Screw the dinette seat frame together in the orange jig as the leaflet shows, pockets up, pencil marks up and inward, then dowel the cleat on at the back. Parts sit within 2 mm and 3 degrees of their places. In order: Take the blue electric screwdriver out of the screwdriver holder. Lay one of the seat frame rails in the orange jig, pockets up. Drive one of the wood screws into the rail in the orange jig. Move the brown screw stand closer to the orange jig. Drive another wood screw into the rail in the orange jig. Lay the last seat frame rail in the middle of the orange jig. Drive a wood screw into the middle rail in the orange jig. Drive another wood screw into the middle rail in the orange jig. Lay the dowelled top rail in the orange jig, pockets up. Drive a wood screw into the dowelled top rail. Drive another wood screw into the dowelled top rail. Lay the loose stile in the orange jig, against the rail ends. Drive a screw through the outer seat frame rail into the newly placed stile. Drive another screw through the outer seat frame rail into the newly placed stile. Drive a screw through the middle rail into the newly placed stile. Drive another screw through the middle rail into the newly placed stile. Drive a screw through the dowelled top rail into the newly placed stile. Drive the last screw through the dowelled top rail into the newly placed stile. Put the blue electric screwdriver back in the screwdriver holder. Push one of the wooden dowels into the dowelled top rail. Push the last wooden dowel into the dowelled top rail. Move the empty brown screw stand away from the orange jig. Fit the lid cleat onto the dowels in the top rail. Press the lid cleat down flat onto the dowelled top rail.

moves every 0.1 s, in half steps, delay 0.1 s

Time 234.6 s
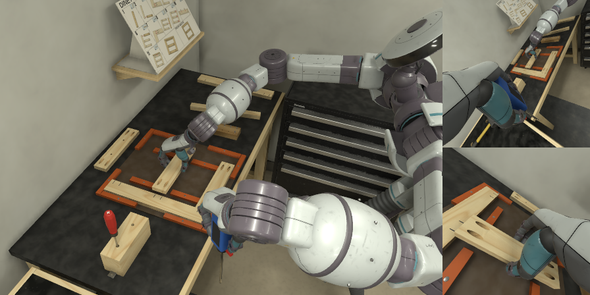C542 R461779527500600500407500536052t522521653i530593654m506593654e560707607 L506675372500600501552501415035t524469653i529413655m505414654e616670356

hold
hold
R502510499
R503520501501500497500
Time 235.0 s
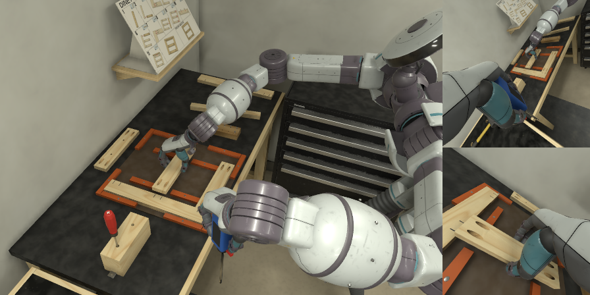C542 R462780527500600500407500536052t522521653i530593654m506593654e560707607 L507675372500600501552501415035t524469653i529413655m505414654e616670356

R501526502
R500522500
R501522496
R498518494
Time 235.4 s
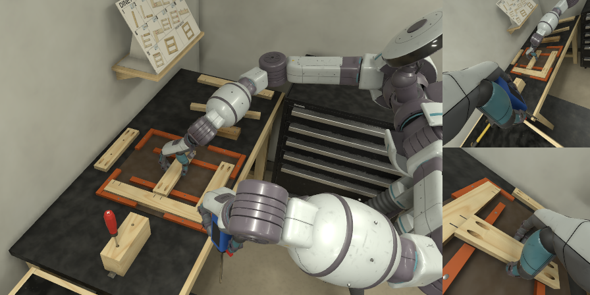C542 R462785527501600501407501536052t522521653i530593654m506594654e560710605 L506675372500600501552501415035t524469653i529413655m505414654e616670356

R499512496
hold
hold
Rt502527494i499482496m500490497 L501502525
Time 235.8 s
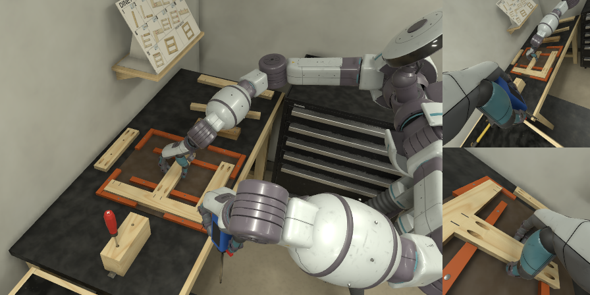C542 R461786526501600501407501536052t522521653i530593654m506593654e560711604 L507675372500600501552501415035t524469653i529413655m505414654e616670356

Rt501509499i500494499m500496499 L500506553500498500500
Rt500499500i500501500m500501500 L501510585500496500500
L503510607500494500500e507506495
Ri500501500m500501500 L503514625500494500500e506500498
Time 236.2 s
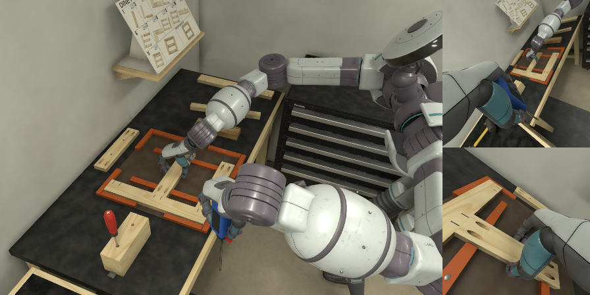C542 R461786526501600501407501536056t521519653i530595654m506595654e560711604 L506677391500600500555500417035t523469653i529413655m505414654e617672355

R500496500t500499500 L503516633503494501500e500498500
R500476500t500498500i500502500m500503500 L504518635503494501500e492500503
R500450500t500493500i500507500m500507500 L504516635503494501500e488492507
R503432501t500493500i500510500m500509500e498462513 L506518634503494501500
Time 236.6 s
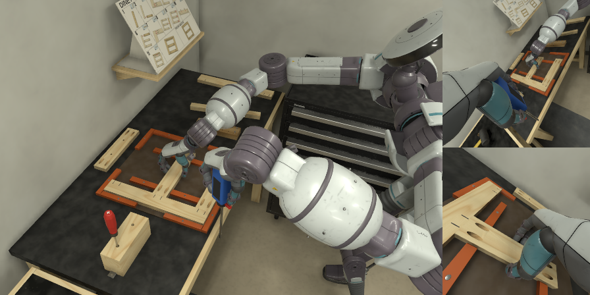C542 R461781526501600501407501536061t521517653i530597654m506598654e560708605 L506681415500600500558500419035t523469653i529413655m505414654e615671356

R505434509500498500500t500496500i500506500m500505500e500462519 L506518634503494501500
R512442528500496500500i500501500m500501500 L506516634503492501500
R521460552500494500500t500501500 L507518636503492501500
R534480583500490500500e538486593 L508522635500492500500e460480525
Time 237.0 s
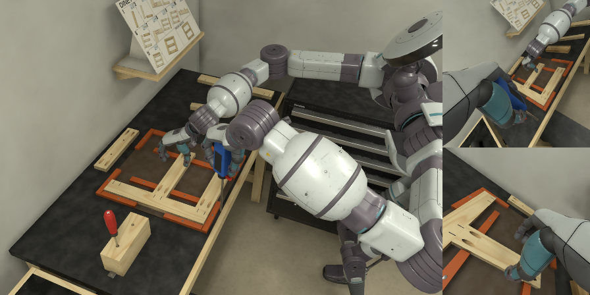C542 R464770531501600501406500533070t521513653i530603654m506603654e562702613 L507686442500600501563501422035t523469653i529413655m505414654e609668359

R544488610500486500500e554488614 L509520637500492500500e456472531
R554496625500484500500e569490626 L511518636503492501500e453470536
R557498628499484498500e577494625 L513520636503492501500e448470540
R557498628499484498500e586494620 L516522632501490502500e447468547
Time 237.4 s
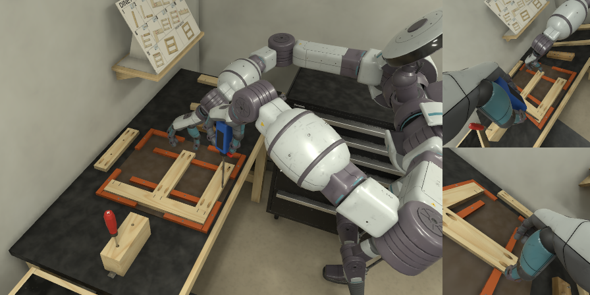C542 R475768559500600502402499522069t521513653i530603654m506603654e575700637 L509691474500600501568500427035t523469653i529413655m505414654e599662367

R555498629500482500500e591492612 L516522632501490502500e442464553
R555498629500482500500e598490605 L518522632501490502500e441462560
R555498629500484500500e601492597 L518524632502488499500e438460565
R555498629500484500500e604492588 L520524633502488499500e436460576
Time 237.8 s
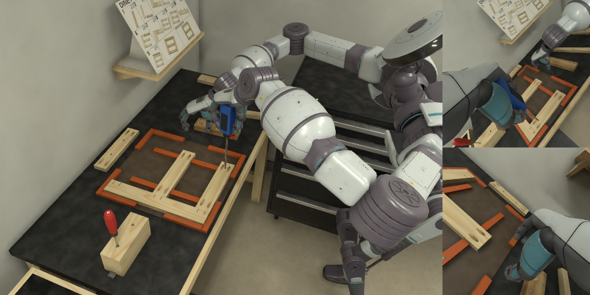C542 R484768582498600502401498511069t521513653i530603654m506603654e594699660 L512696498500600501573500432035t523469653i529413655m505414654e586654379

R555496629498484501500e608490580 L522524632501488502500e437458584
R557500628497484499500e609490573 L522526630501488502500e438460593
R557498628499484498500e610490564 L522524630501486502500e439460601
R554496627500484500500e607490555 L524524630501486502500e441462608
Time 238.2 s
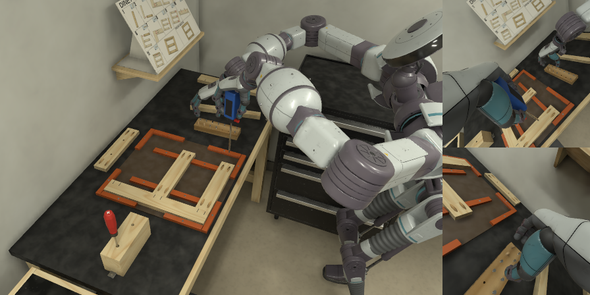C542 R497767612498600502400498497069t521513653i530603654m506603654e617697676 L517702529500600501580500440035t523469653i529413655m505414654e572645398

R554496627498484501500e607490549 L524526630501486502500e444466616
R557500628498486501500e604492541 L524528630501486502500e449470623
R555496629498486501500e600492534 L522524632501486502500e453472630
R554496627500484500500e592492526 L524526630501486502500e460478636
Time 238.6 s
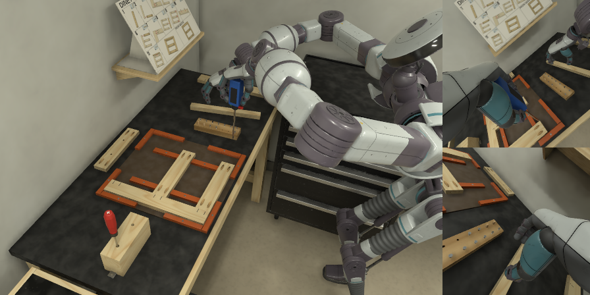C542 R506767636497600501401497488069t521513653i530603654m506603654e639695685 L521707553500600501585501447035t523469653i529413655m505414654e561639423

R554496627500484500500e586494520 L524528630500486500500e466484636
R554496627498484501500e580496516 L524528630500486500500e473490642
R554496627498484501500e572496512 L523526628501486502500e481492643
R556500626498484501500e563496509 L524524619501486502500e489498634
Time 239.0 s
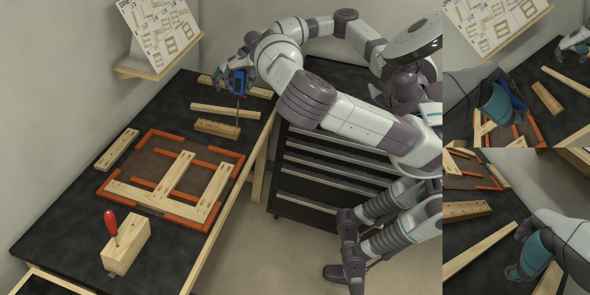C542 R519766666496600500403496475069t521513653i530603654m506603654e656694688 L526714583500600500590500457035t523469653i529413655m505414654e555637453

R554498627500484500500 L521520605501488502500e496502618
R554496627500484500500 L516516579501490502500e499506592
R553496623500484500500 L510510552501494502500e501504561
R548496616501486502500 L503502525e502500529
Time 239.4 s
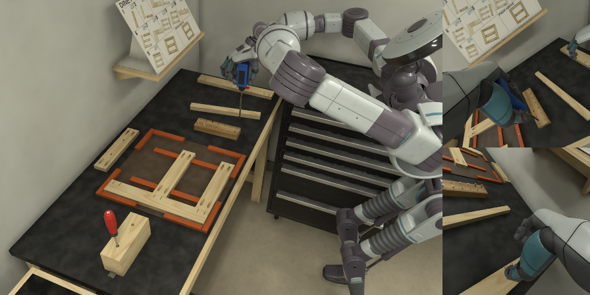C542 R528766690495600499406495465069t521513653i530603654m506603654e665693689 L529718598500600500593500462035t523469653i529413655m505414654e554638473

R544496603501486502500
R535500579500490500500
R523498553500494500500
R511500526
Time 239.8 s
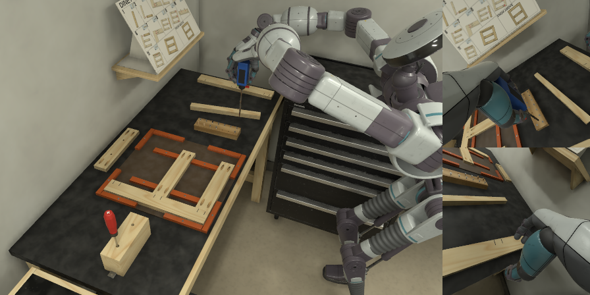C542 R536765708494600499409494458069t521513653i530603654m506603654e667693690 L529718598499600501593501462035t523469653i529413655m505414654e554637474

hold
L502498499500498500500
hold
hold
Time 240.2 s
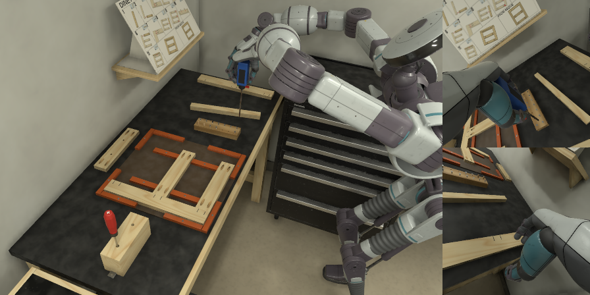C542 R536765708494600499409494458069t521513653i530603654m506603654e667693690 L529718598499600501593501463035t523469653i529413655m505414654e554637474

R500500500500498500500 L491518486
L480536475502500499500
L478546468
L480542473e489520476
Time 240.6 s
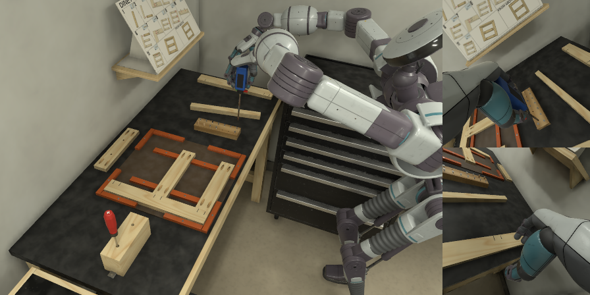C542 R536765708494600499410494458069t521513653i530603654m506603654e667694690 L526724595499600501593501463035t523469653i529413655m505414654e552641470

L489544483e491518488
L495540491500500500500e491520493
L501532497e493516498
L502520499e496510501
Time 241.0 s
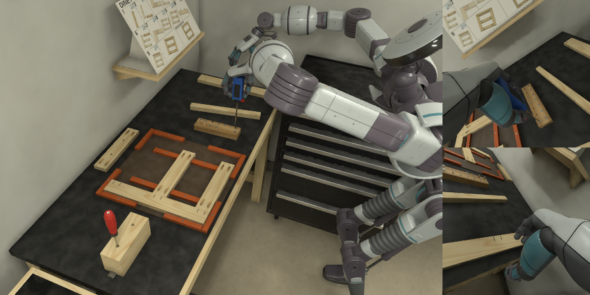C542 R536765708494600499410494458069t521513653i530603654m506603654e667693690 L524733592500600502593501463035t523469653i529413655m505414654e550645469

L502512499e499504503
L500506500
L497502499
L496504499
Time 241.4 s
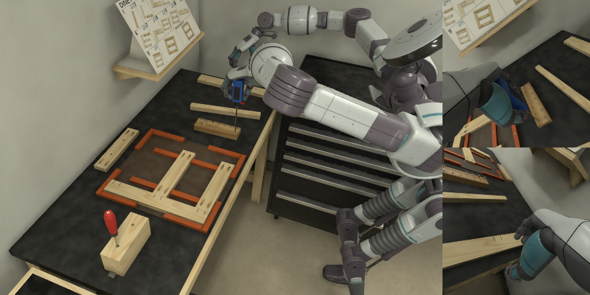C542 R536765708494600499410494458069t521513653i530603654m506603654e667694690 L524734592500600502593501463035t523469653i529413655m505414654e550646469

L492504496
L492504496
R500500500 L497508497
L501510497
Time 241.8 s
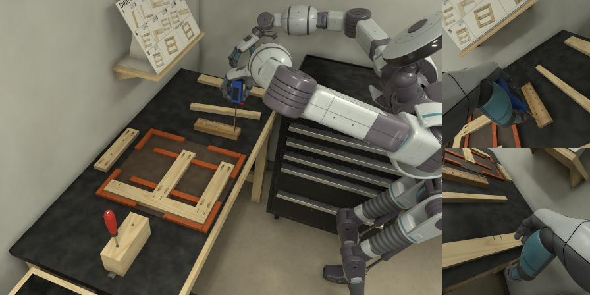C542 R536765708494600499410494458069t521513653i530603654m506603654e667694690 L523734591500600502593501463035t523469653i529413655m505414654e550647468

L504512501
L505510502
hold
L501508502
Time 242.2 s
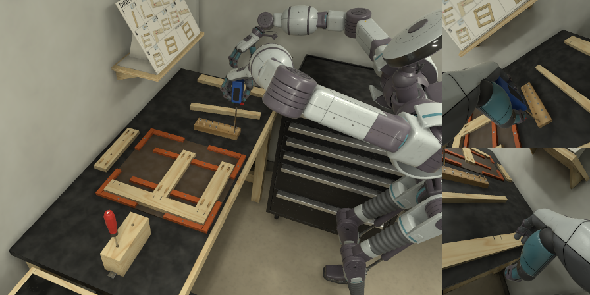C542 R536765708494600499410494458069t521513653i530603654m506603654e667694690 L524735592499600502593501463035t523469653i529413655m505414654e550647469

L501502502
L501494502
L500484500
L500472500e507482495
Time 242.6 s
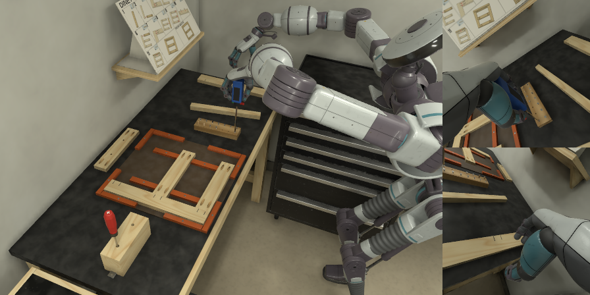C542 R536765708494600499410494458069t521513653i530603654m506603654e667694690 L524734592500600501593501463035t523469653i529413655m505414654e550647469

L502462499e508478493
L502456499e509478495
L500452500e510476492
L500450500e511476494
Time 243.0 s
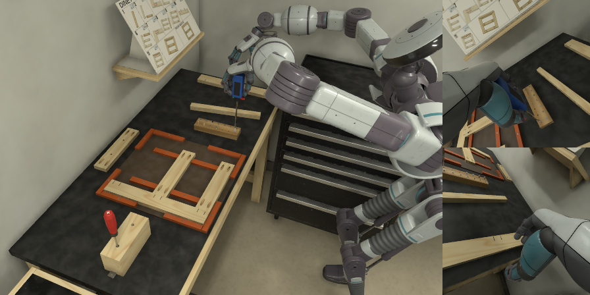C542 R536765708494600499410494458069t521513653i530603654m506603654e667694690 L524724592500600502593501463035t523469653i529413655m505414654e552642468

L500462500e507484495
L500484500499500498500e502496499
hold
hold
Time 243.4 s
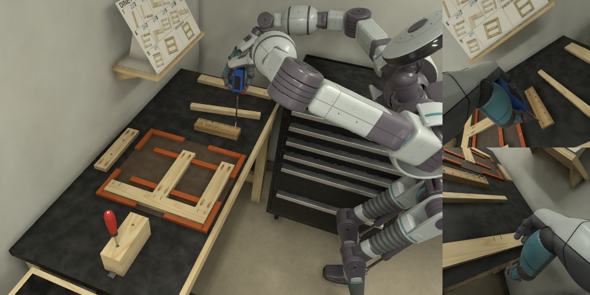C542 R536765708494600499410494458069t521513653i530603654m506603654e667694690 L524721592500600501593500463035t523469653i529413655m505414654e552640467

L497480497498502501500
L491466493496502501500
L477466483488504502500e509480497
L459484470480508503500e508484504
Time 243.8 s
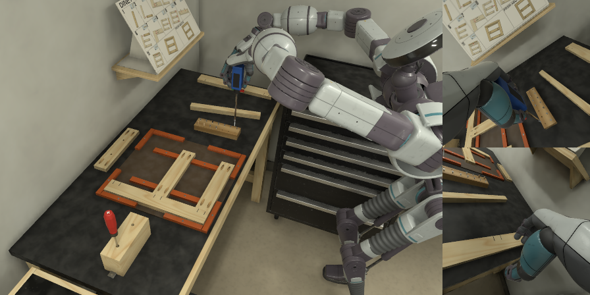C542 R536765708494600499410494458069t521513653i530603654m506603654e667694690 L522717590500600497592499462035t523469653i529413655m505414654e553638466

L437506455470512505500e504492505
L420526444462516505500e500502511
L413540436455518506500e497508520
L412544434452518509500e497510527
